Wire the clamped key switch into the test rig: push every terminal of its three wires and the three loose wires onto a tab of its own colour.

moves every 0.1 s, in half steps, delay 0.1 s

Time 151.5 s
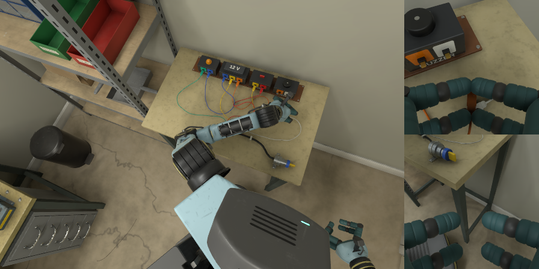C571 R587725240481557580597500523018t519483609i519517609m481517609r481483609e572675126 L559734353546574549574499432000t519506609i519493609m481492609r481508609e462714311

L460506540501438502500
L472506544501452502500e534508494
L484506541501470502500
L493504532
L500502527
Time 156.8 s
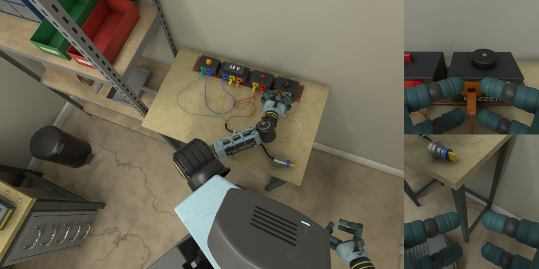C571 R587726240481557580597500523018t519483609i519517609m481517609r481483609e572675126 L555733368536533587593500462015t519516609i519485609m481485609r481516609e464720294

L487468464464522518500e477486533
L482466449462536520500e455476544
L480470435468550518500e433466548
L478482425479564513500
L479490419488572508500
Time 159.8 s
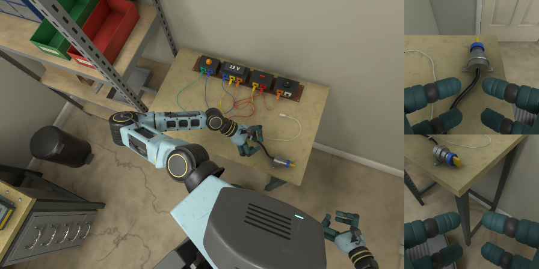C571 R585725248474557578595500531018t519483609i519517609m481517609r481483609e581674134 L528725309577557470463500407018t519517609i519483609m481483609r481517609e414673311

B501501573
B501502576
B501502576
B501502572
B501501566
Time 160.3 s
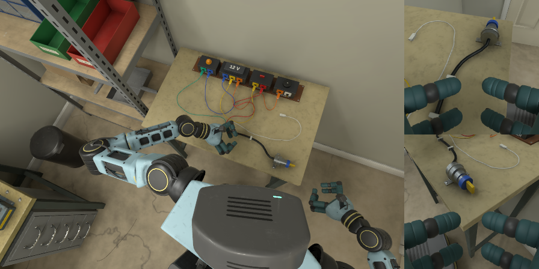C571 R576725271455557568583500555018t519483609i519517609m481517609r481483609e601674159 L505725315582557491489500401018t519517609i519483609m481483609r481517609e394673286

B501501558
B501501547
B500501534
B500500520
hold
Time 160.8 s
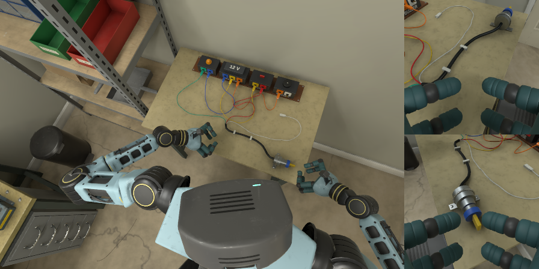C571 R565725285442557558571500570018t519483609i519517609m481517609r481483609e612674181 L487725315582557507509500400018t519517609i519483609m481483609r481517609e384673265

hold
hold
hold
hold
R498500513500498500500e507510517
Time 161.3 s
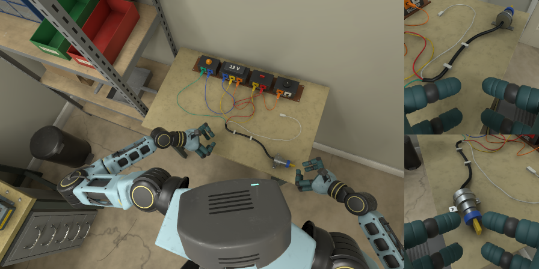C571 R564725286442557558570500571018t519483609i519517609m481517609r481483609e613674182 L486725314582557508510500401018t519517609i519483609m481483609r481517609e383673264

R495500531501494502500e518520536
R493500557501490502500e540518573
R493502578501486502500e540532594
R495504598503482501500e516572604
R495504617503480501500e487608617
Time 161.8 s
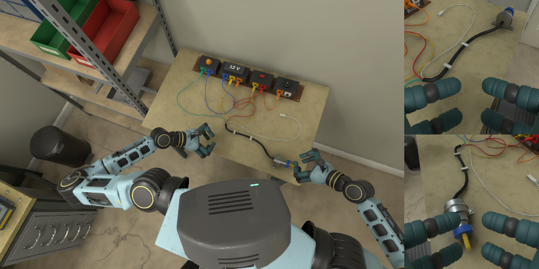C571 R563726295438556554566501575018t519483609i519517609m481517609r481483609e617678192 L486725314582557508510500401018t519517609i519483609m481483609r481517609e383673264

R486502630503476503500
R482500636503474503500
R479500639503472503500
R481500638503474501500
R481504634503474501500
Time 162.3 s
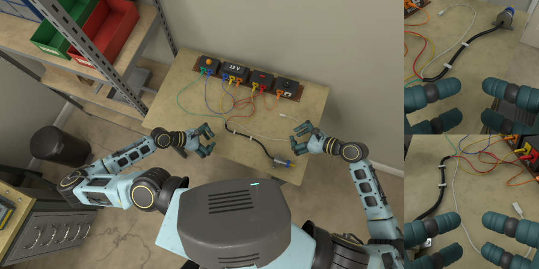C571 R561727322428554543552501585018t519483609i519517609m481517609r481483609e612698219 L486725315582557508510500401018t519517609i519483609m481483609r481517609e383672264

R483510625503476501500
R483520606503478501500
R487532584503482501500
R489536558503488501500
R492532536503492501500
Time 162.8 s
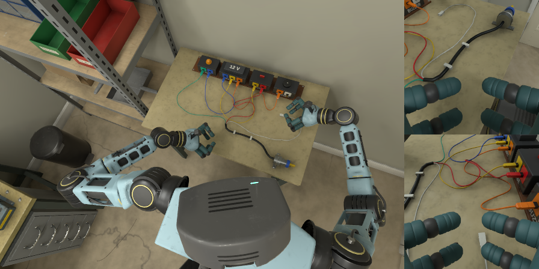C571 R558731345421552531537501593018t519483609i519517609m481517609r481483609e602701249 L485725315582557508510500401018t519517609i519483609m481483609r481517609e383672263

R495522518
hold
R501504502
hold
hold
hold
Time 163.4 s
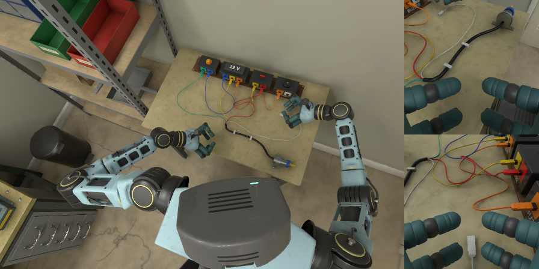C571 R557735348420551530535500594018t519483609i519517609m481517609r481483609e598701256 L485725315582557508510500401018t519517609i519483609m481483609r481517609e383672263

R501502497
R501508497
R501516497499498498500
R501524497
R501528497499498498500
R501530497499498498500
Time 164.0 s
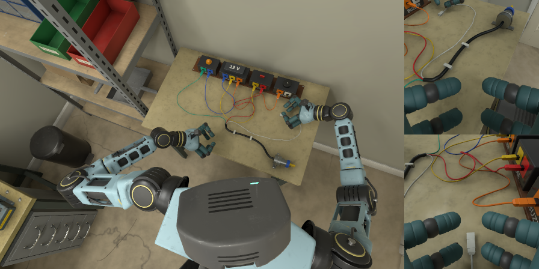C571 R557738348420552529534500594018t519483609i519517609m481517609r481483609e597701256 L485725315582557508510500401018t519517609i519483609m481483609r481517609e383672263

R501526497
R501518497
R501510497499500498500
hold
hold
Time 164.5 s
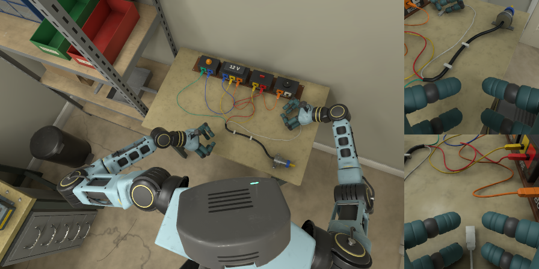C571 R558742348420553528533500594018t519483609i519517609m481517609r481483609e595701257 L485725315582557508510500401018t519517609i519483609m481483609r481517609e383672263

hold
Rt500505500i500495500m500495500r500505500
hold
Rt500505500i500495500m500495500
Rt500505500i500495500m500495500r500505500
Rt500505500i500495500m500495500r500505500
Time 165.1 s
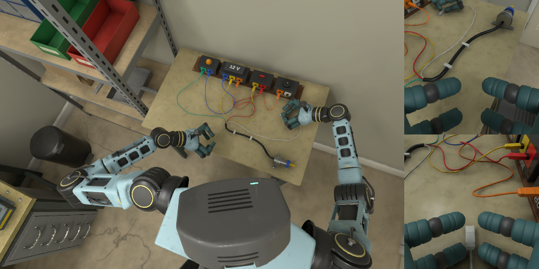C571 R558742348420553528533500594009t519487609i519513609m481514609r481487609e595701257 L485725315582557508510500401018t519517609i519483609m481483609r481517609e383672263

Rt500505500i500495500m500495500r500505500
Rt500505500i500495500m500495500r500505500
Rt500504500i500495500m500495500r500505500
Rt500503500m500495500
Rt500501498i500498498m500498498r500502498
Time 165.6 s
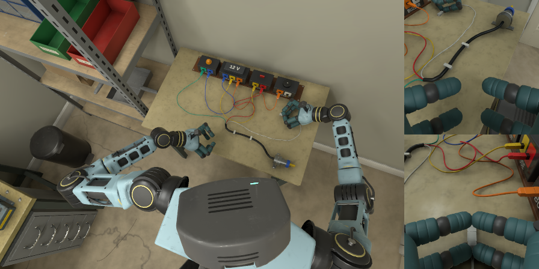C571 R558742348420553528533500594000t519494609i519507610m481508609r481493609e596701257 L485725315582557508510500401018t519517609i519483609m481483609r481517609e383672263

Rt500501498
hold
Rt500501499
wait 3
R501500497
R501496497
R499488498500502500500
R492474500500512500500
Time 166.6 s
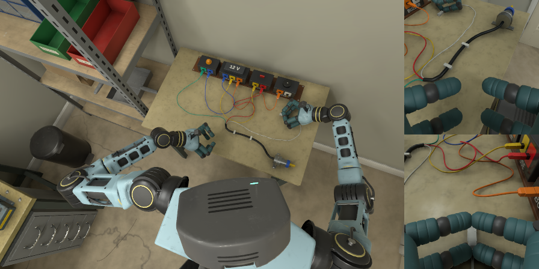C571 R558742348420553528533500594000t519494609i519507609m481509609r481493609e595701257 L485725315582557508510500401018t519517609i519483609m481483609r481517609e383672263

R484464503500526500500
R480460504500544500500
R480462504500558500500
R488472502503568501500
R496482501503572501500
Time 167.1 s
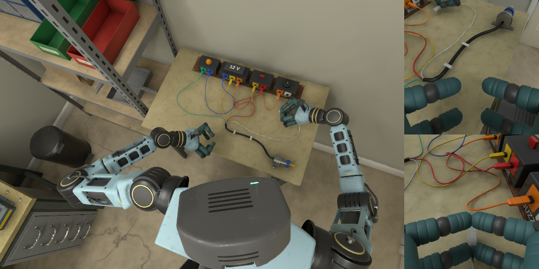C571 R555736350428554544552500585000t519494609i519507609m481509609r481493609e598704249 L485725315582557508510500400018t519517609i519483609m481483609r481517609e383672263

R502490499503572501500
R504492499503572503500
R506494498503574503500
R506494500503574501500t500500499i500499499
R511496501503576501500
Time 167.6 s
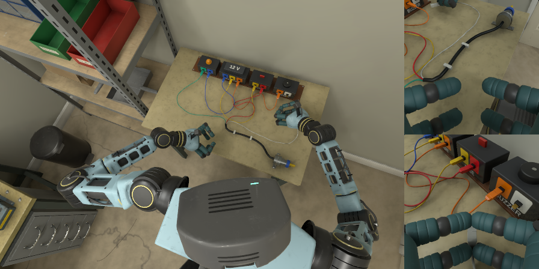C571 R556734351458554573587500549000t519494609i519507609m481509609r481493609e597710236 L486725315582557508510500400018t519517609i519483609m481483609r481517609e383672264

R513498502502576499500
R515500502500578500500t500501500i500498499
R513502502500578500500
R511502507500576500500e356518514
R508504512497570499500e370504528
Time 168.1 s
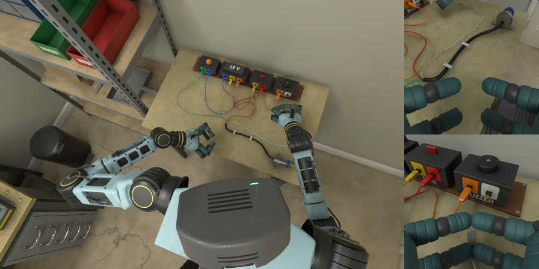C571 R559733352500553585600500499000t519493609i519507609m481509609r481493609e573720232 L485725315582557508510500401018t519517609i519483609m481483609r481517609e383672264

R503504524497558499500t500501499e401492544
R501506531497544499500e437486551
R499504530500528500500e475486548
R501502525e499490538
R507502521500506500500e507492529
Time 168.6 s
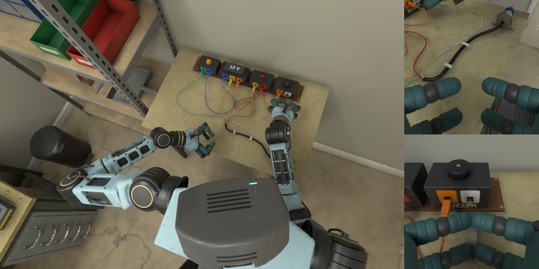C571 R560734357532553579593500462000t519493609i519507609m481509609r481493609e555720239 L485725315582557508510500401018t519517609i519483609m481483609r481517609e383672264

R509502520e508494525
R508500518
R507498515
R505498509
hold
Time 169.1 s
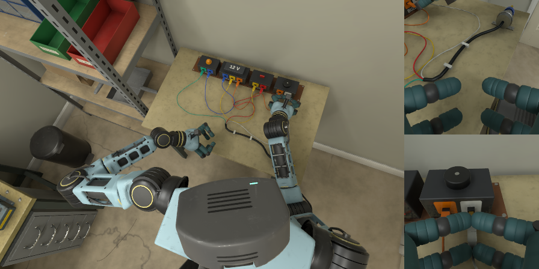C571 R561734361534553578591500460000t519493609i519507609m481509609r481493609e556718244 L485725315582557508510500401018t519517609i519483609m481483609r481517609e383673264

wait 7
R504498499
hold
R504498501
R503498501
R504498505
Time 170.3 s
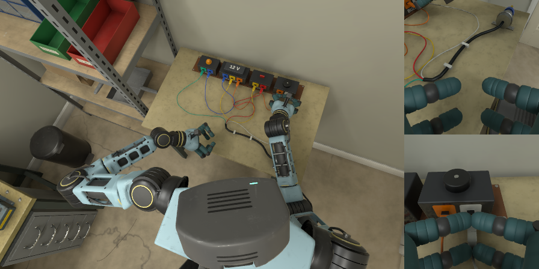C571 R562734362534553578592500460000t519493609i519507609m481509609r481493609e556718245 L485725315582557508510500401018t519517609i519483609m481483609r481517609e383673264

R505498509502500499500
R507498508511500494500
R506498505520500491500
R502498499530500488500
R499496498532500488500t500503498i500496497m500496498r500503498
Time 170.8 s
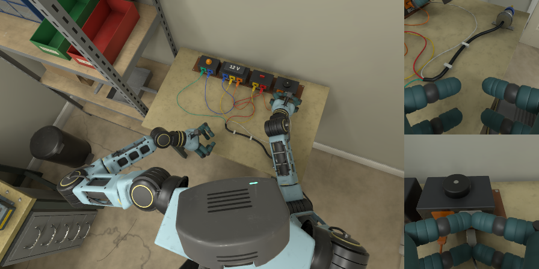C571 R563734364535549580591500460000t519493609i519507609m481508608r481493608e556718245 L485725315582557508510500401018t519517609i519483609m481483609r481517609e383673264

R500498500524500490500r500504498
R504498507i500495496m500495497r500504497
R509498516t500502499i500497498m500497499r500503499
R512498524t500501500i500498499m500499500r500501500
R511498522i500499500m500500499
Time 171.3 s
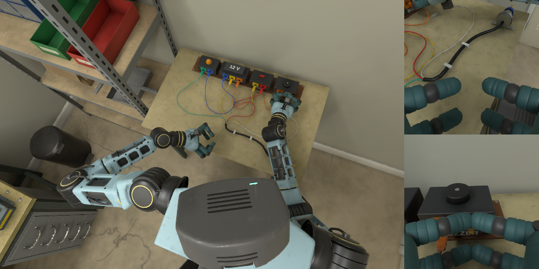C571 R563733366538534586591500459000t519494608i519506608m481506608r481494608e556719243 L485725315582557508510500401018t519517609i519483609m481483609r481517609e383673264

Ri500499499m500500499r500501499
R498498494t500501499m500499499
R494500481e504506486
R492500475
R493498477
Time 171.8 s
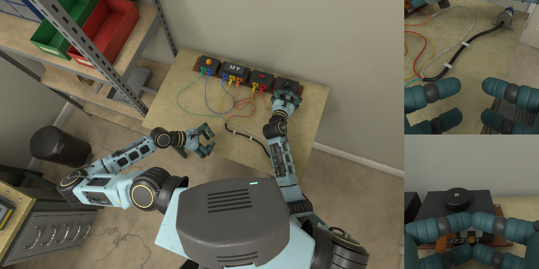C571 R564733367538534586591500459000t519494609i519507609m481507608r481494608e557718245 L485725315582557508510500401018t519517609i519483609m481483609r481517609e383673264

hold
hold
hold
hold
R499496490494500502500t500499499i500500499m500499499r500500499
R497492482487496504500t500495500i500504500m500503500r500496500
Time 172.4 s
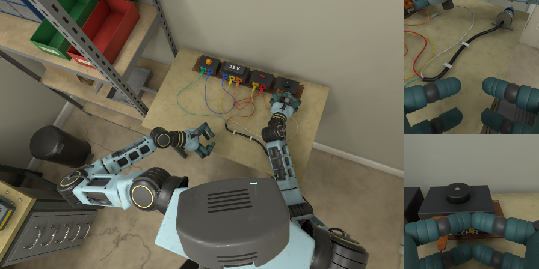C571 R563733365538534586591500459000t519494609i519507609m481507608r481494608e557719242 L485725315582557508510500401018t519517609i519483609m481483609r481517609e383673264

R492486473477488507500t500490501i500509501m500508501r500491501
R487484464469476510500t500490501i500510501m500509501r500490501
R484482461466460511500
R484484461465446509500e580498494
R483488467472434505500m500502500
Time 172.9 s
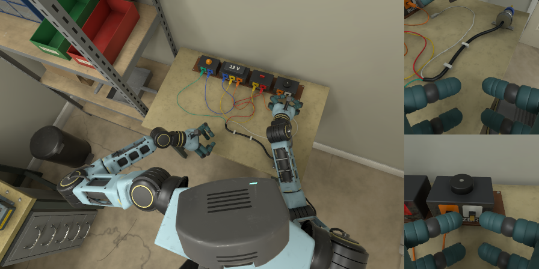C571 R561731360527549583595499469016t519483609i519516609m481515609r481485609e560720240 L485725315582557508510500401018t519517609i519483609m481483609r481517609e383673264

R485492473480426502500
R488496481487424500500
R489498485492422500500t500501500
R490500488494422500500
R491502490496420501500
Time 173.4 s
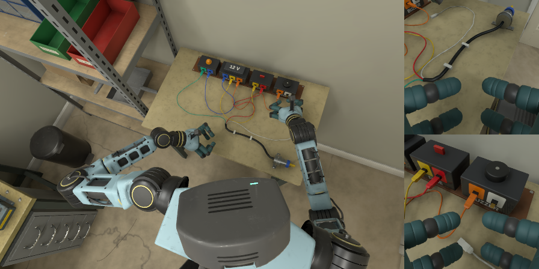C571 R556730355487561578598499518019t519482609i519517609m481517609r481483609e580717240 L485725315582557508510500401018t519517609i519483609m481483609r481517609e383673263

R493504492496422501500
R496510493496422501500
R499516496496424499500
R502520499498430501500
R502518499500442500500
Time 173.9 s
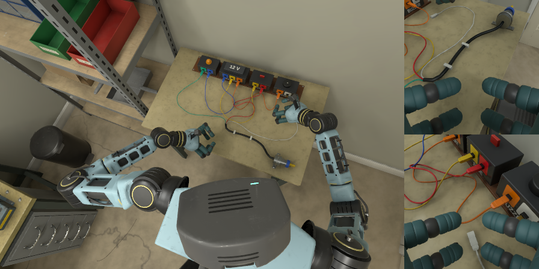C571 R554733353449564557574500567018t519483609i519517609m481517609r481483609e594709247 L485725315582557508510500401018t519517609i519483609m481483609r481517609e383673263

R500512500500458500500
R501506497500476500500
hold
R501500497
hold
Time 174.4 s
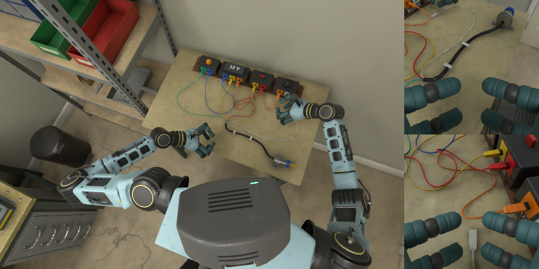C571 R553735353435564540552500585018t519483609i519517609m481517609r481483609e594704254 L485725315582557508510500401018t519517609i519483609m481483609r481517609e383673263

hold
R500504500
R502508499
R502516499
R502524499
R500528500
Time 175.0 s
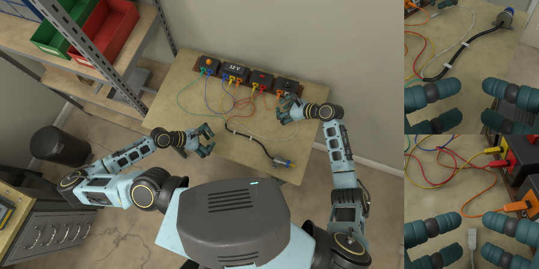C571 R553737353435564540552500585018t519483609i519517609m481517609r481483609e594704254 L485725315582557508510500401018t519517609i519483609m481483609r481517609e383673263

R500530500
R499524498
R501518497
hold
hold
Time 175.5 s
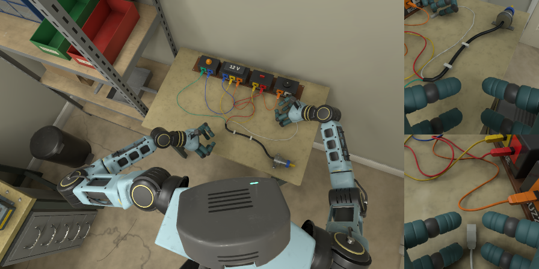C571 R553742353435564540552500585018t519483609i519517609m481517609r481483609e592705254 L485725315582557508510500401018t519517609i519483609m481483609r481517609e383673263

hold
hold
Rt500505500i500495500m500495500r500505500
hold
Rt500505500i500495500
Rt500505500i500495500m500495500r500505500
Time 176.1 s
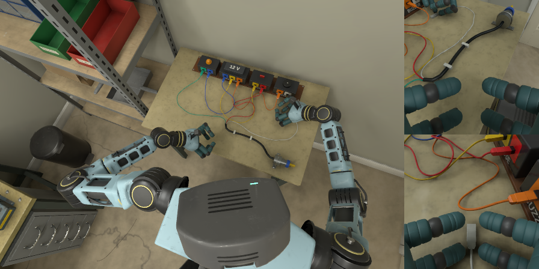C571 R553742353435564540552500585010t519487609i519514609m481514609r481487609e592705255 L485725315582557508510500401018t519517609i519483609m481483609r481517609e383673263

Rt500505500i500495500m500495500r500505500
Rt500505500i500495500
Rt500505500i500495500m500495501r500505501
Ri500495500m500495501r500504501
Rt500501499i500499499m500499500r500501500
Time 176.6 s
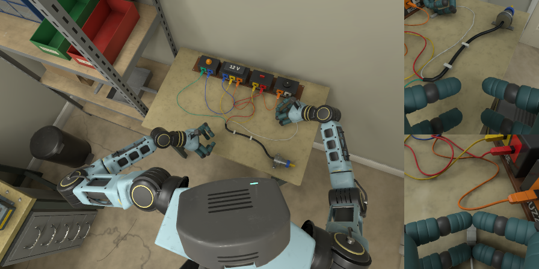C571 R554742353435564540552500585000t519494609i519508610m481508609r481492609e592705254 L485725315582557508510500401018t519517609i519483609m481483609r481517609e383673263

Rt500501498i500497497m500498498r500502498
R497500499
R499494498500502500500
R497482497500508500500
R494468495500518500500
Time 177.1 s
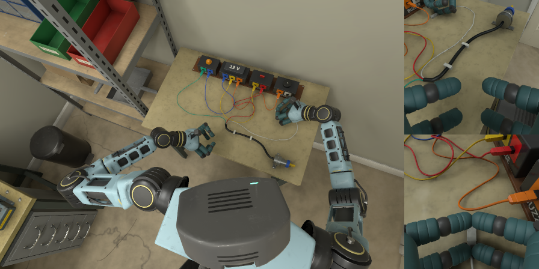C571 R553742353435565540553500585000t519494609i519507609m481508609r481492609e592705254 L485725315582557508510500401018t519517609i519483609m481483609r481517609e383673263

R491460492500532500500
R493458492500548500500i500498499
R497466490500560500500
R502476493503568501500
R509486495503572501500
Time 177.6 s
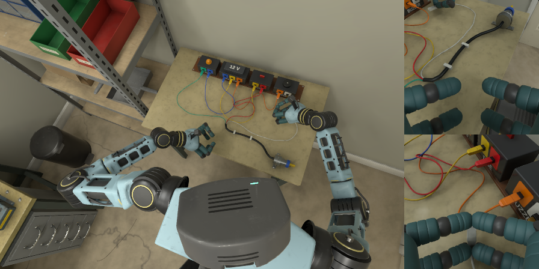C571 R553735352450565556575500567000t519494609i519507609m481508609r481492609e594708248 L485725315582557508510500401018t519517609i519483609m481483609r481517609e383673263

R512492498503574501500
R515496500503574501500
R515498500502574499500
R515500500500574500500
R515500502500574500500
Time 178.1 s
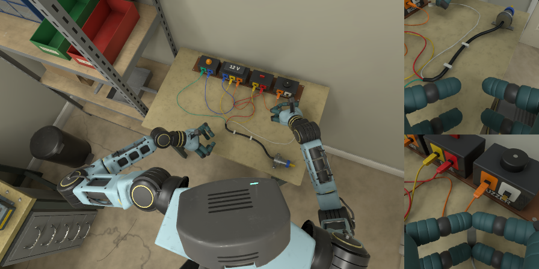C571 R556734353484565575598500521000t519494609i519507609m481508609r481492609e585715240 L485725315582557508510500401018t519517609i519483609m481483609r481517609e383673263

R514498504500574500500i500499498
R513500508500572500500e410510520
R511502515499562498500
R510504524499550498500i500498499
R507504529499534498500
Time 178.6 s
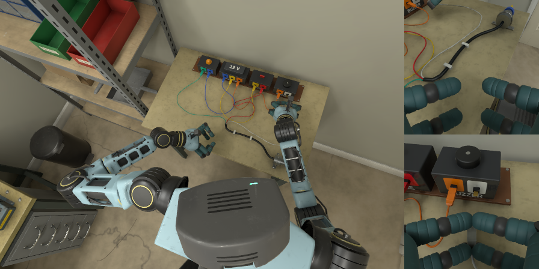C571 R559734355520565574596500473000t519494608i519508608m481508609r481492609e567719242 L485725315582557508510500401018t519517609i519483609m481483609r481517609e383673264

R507504527500520500500
R507502523
R509500520
R508498518
R507498517
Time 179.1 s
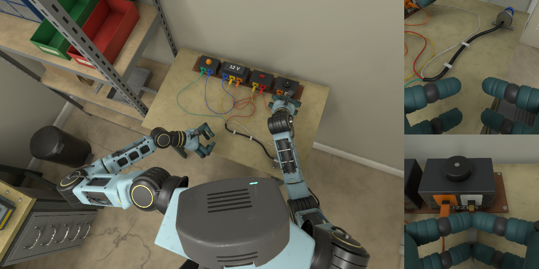C571 R561735361529565571592500462000t519494608i519507609m481508609r481492609e562717248 L485725315582557508510500401018t519517609i519483609m481483609r481517609e383672264

R506498513
hold
hold
R501500497
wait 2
R502500499i500499499
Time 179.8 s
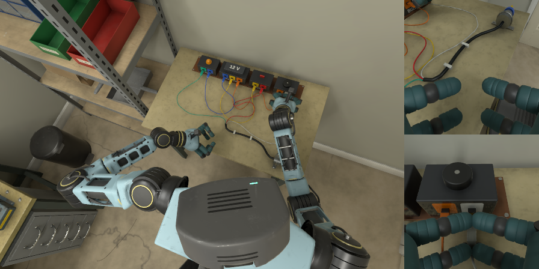C571 R562735363529565571593500462000t519494608i519507609m481508609r481492609e562716251 L485725315582557508510500401018t519517609i519483609m481483609r481517609e383673264

R504500499
Rt500500499
hold
R503498503
R504498507t500501500i500498499
R504498507
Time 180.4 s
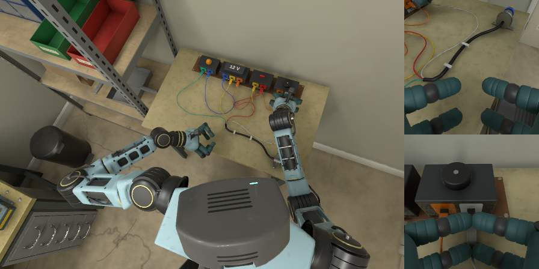C571 R562735363529565571593500462000t519494608i519507608m481508609r481492609e562716251 L485725315582557508510500401018t519517609i519483609m481483609r481517609e383673264

R503500503502500499500
R502498499513500494500i500498499
R501496497524500490500
R501496497524498490500
hold
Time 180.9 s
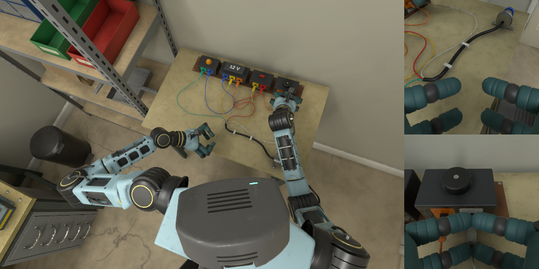C571 R563735364530560574593500462000t519494608i519507608m481508609r481492609e562716250 L485725315582557508510500401018t519517609i519483609m481483609r481517609e383672264

hold
hold
hold
R501498497515502493500
R501496496528502489500e507510475
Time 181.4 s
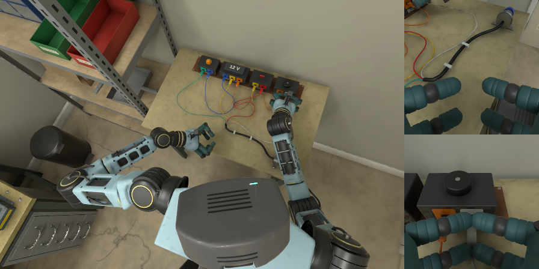C571 R563734364531554578593500463000t519494608i519507608m481508609r481492609e563717247 L485725315582557508510500401018t519517609i519483609m481483609r481517609e383672264

R500496494537500484500
R498496494539498485500
R500496500528498489500
R502498506
hold
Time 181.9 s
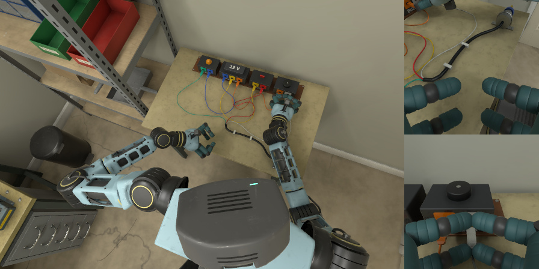C571 R563733364535532588593500463000t519494608i519507608m481508609r481492608e563719242 L485725314582557508510500401018t519517609i519483609m481483609r481517609e383673264

R504500507
R504500505502500499500
hold
hold
hold
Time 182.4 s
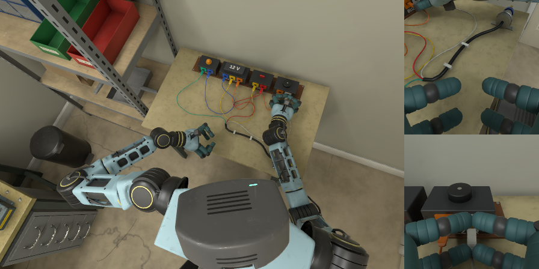C571 R563733364535531588593500463000t519494608i519507608m481508608r481492608e563719242 L485725314582557508510500401018t519517609i519483609m481483609r481517609e383673264

R507500510
R510500518
R514500525
R515500529
R515500529
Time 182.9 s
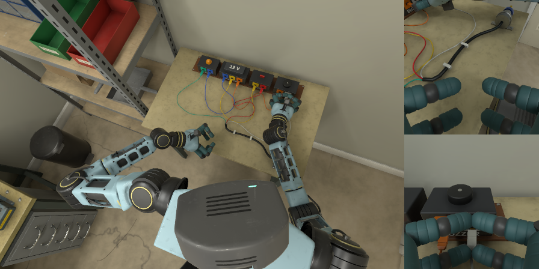C571 R563733365535531588593500463000t519494608i519507608m481508606r481492607e563719243 L485724314582557508510500401018t519517609i519483609m481483609r481517609e383673264

R515502529
hold
R512502519
R507502508
R504502499
